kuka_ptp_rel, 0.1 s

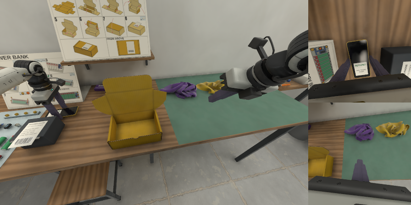R joints 113 68 -96 126 -95 74 62, 473 -239 180, 49 16 -85, 2 -99 -17, 0. L joints 83 53 -83 51 -99 90 -76, 546 525 16, -3 8 -100, -96 -27 0, 74. Torso joints 302. Base. Head 0 43. Camera 153 0 456, 73 0 -68, 0 -100 0

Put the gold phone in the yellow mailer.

R: PTP_REL {A1 -0.03, A2 -0.21, A3 -0.03, A4 -0.14, A5 -0.03, A6 0.01, A7 0.06}
L: PTP_REL {A1 2.48, A2 -0.45, A3 0.33, A4 -0.63, A5 -0.29, A6 2.71, A7 -0.43}
L: GRIP(68.7)
